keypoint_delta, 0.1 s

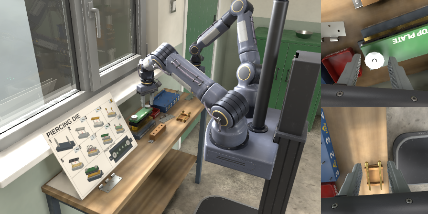R 202 690 1596, 0 100 0, 89 0 -46, 40. L -63 731 1429, 0 100 0, -78 0 -62, 44. Base. Camera 862, 0 46 89, 100 -1 0

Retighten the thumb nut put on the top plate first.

R500500500500500500500500500 L499481496506500493493500507 B500500500
